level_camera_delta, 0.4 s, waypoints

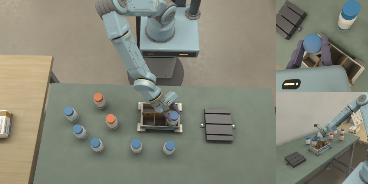R 117 1069 335, 56 57 -60, -73 0 -68, 39. Camera 1194, -2 92 39, 100 2 0

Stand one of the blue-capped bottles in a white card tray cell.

R501524500500500500490
